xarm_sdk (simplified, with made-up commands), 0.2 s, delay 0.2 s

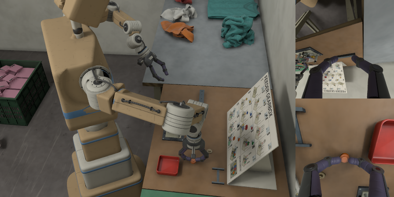R 351 -372 6, 0 0 -100, -88 48 0, 16, tips 0 -17 130, 0 16 131. L 409 112 108, 46 -46 -76, 71 71 0, 35, tips 0 26 146, 0 -25 147. Base. Camera -66 -1200 1196, 21 72 -66, 94 -33 -7
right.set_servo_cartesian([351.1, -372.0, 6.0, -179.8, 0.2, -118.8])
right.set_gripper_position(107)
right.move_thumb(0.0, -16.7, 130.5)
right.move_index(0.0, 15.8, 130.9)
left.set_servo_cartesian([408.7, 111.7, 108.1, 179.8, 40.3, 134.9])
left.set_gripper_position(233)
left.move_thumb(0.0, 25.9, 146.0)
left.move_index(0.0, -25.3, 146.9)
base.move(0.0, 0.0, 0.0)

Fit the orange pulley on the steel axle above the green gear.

right.set_servo_cartesian([351.2, -370.4, 21.3, -179.8, 0.2, -118.8])
right.set_gripper_position(8)
right.move_thumb(0.0, -7.7, 125.4)
right.move_index(0.0, 3.3, 123.8)
left.set_servo_cartesian([408.8, 111.7, 108.1, 179.8, 40.3, 134.9])
left.set_gripper_position(232)
left.move_thumb(0.0, 26.0, 145.9)
left.move_index(0.0, -25.4, 146.8)
base.move(0.2, 0.0, 0.0)
